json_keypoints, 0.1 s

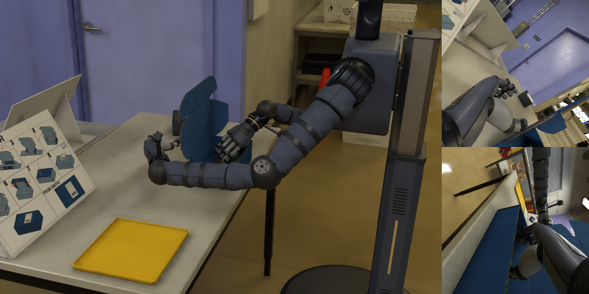R 472 55 818, 58 12 -80, 3 99 17, 60, tips 12 9 124, 21 84 125, 4 84 125, -13 86 122, -28 87 109. L 624 210 926, -17 -99 0, -98 17 3, 61, tips 15 -9 124, 21 -85 125, 4 -85 125, -13 -86 122, -27 -87 109. Base. Camera -48 1661 1572, 30 -87 -39, -95 -32 1
{"right": {"points": [402.0, 40.4, 914.1, 470.8, 15.5, 811.0, 473.1, 94.1, 824.4], "thumb": [11.6, 9.5, 124.0], "index": [21.2, 84.3, 125.3], "middle": [3.8, 84.4, 124.9], "ring": [-12.8, 85.7, 121.9], "little": [-27.7, 87.3, 109.2]}, "left": {"points": [645.0, 328.3, 925.0, 584.4, 217.1, 926.8, 664.2, 203.1, 924.4], "thumb": [15.0, -8.8, 124.1], "index": [21.2, -84.8, 124.9], "middle": [4.2, -84.9, 125.0], "ring": [-13.0, -85.5, 122.0], "little": [-27.4, -87.1, 109.4]}, "base": [0.0, 0.0, 0.000]}

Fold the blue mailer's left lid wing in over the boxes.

{"right": {"points": [404.1, 37.9, 905.8, 471.6, 13.1, 801.2, 473.8, 94.3, 815.9], "thumb": [27.6, 6.5, 124.0], "index": [21.2, 83.9, 125.3], "middle": [3.8, 84.0, 124.9], "ring": [-12.7, 85.8, 121.9], "little": [-27.7, 86.8, 109.2]}, "left": {"points": [647.1, 329.2, 923.9, 586.5, 218.0, 925.7, 666.4, 204.1, 923.1], "thumb": [15.1, -8.1, 124.3], "middle": [4.2, -85.1, 125.0], "ring": [-13.0, -85.7, 122.0], "little": [-28.0, -87.1, 109.6]}, "base": [-0.1, 0.0, 0.000]}
